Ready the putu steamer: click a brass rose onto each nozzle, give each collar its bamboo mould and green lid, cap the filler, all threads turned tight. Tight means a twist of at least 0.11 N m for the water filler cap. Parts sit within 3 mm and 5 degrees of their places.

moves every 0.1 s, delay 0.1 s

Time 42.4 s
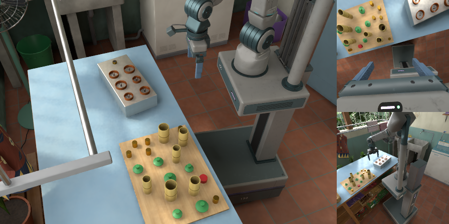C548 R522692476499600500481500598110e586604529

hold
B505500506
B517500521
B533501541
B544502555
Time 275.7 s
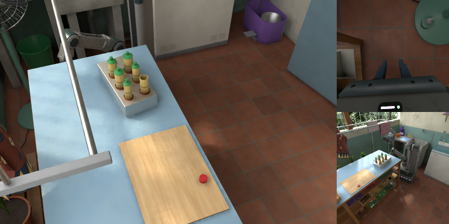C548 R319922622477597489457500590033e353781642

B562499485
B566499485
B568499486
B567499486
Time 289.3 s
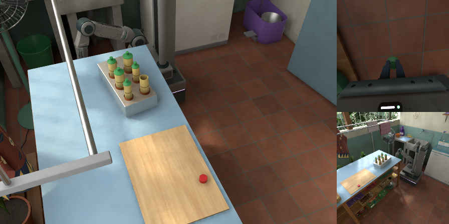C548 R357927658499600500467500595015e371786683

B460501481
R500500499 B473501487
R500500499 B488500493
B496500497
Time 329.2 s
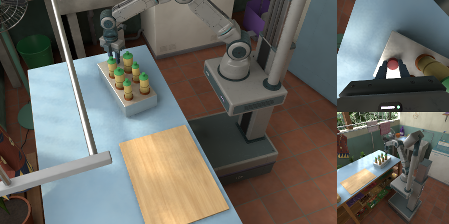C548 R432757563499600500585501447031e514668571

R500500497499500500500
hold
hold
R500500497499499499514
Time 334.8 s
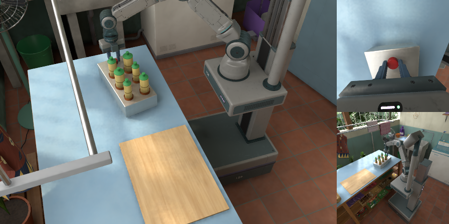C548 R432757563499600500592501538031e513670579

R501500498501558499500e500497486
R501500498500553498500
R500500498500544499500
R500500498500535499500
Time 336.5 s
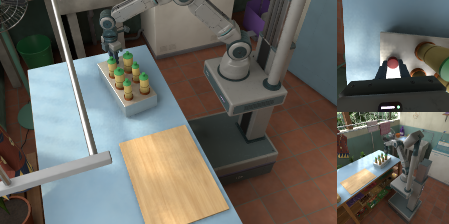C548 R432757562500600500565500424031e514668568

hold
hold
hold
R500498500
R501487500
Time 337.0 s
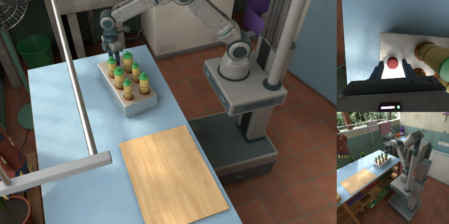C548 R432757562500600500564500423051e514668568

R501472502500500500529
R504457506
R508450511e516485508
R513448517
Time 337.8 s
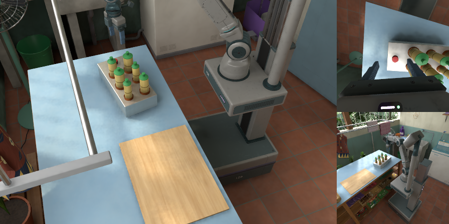C548 R439727572499600500564501423080e526657572

R515478520
R508488511
hold
hold
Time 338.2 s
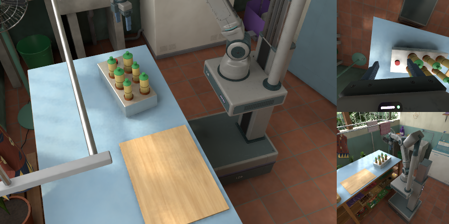C548 R446717581500600500564500423080e533653574

hold
hold
hold
hold
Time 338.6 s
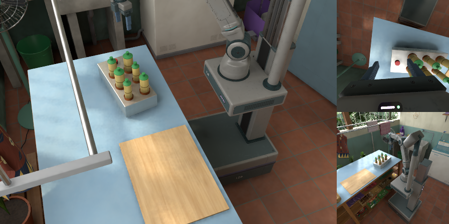C548 R445717581500600500564500423080e533653574

hold
hold
hold
hold
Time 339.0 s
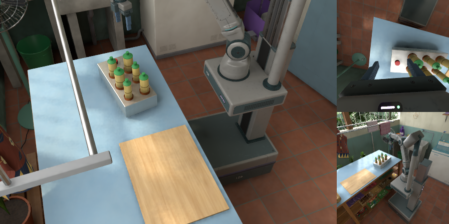C548 R445717581500600500564500423080e533653574

hold
hold
hold
hold
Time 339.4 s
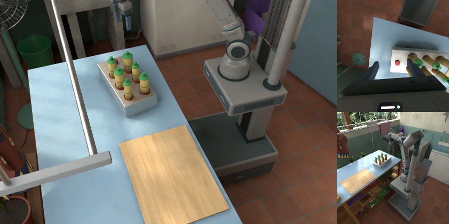C548 R445717581500600500564500423080e533653574

done
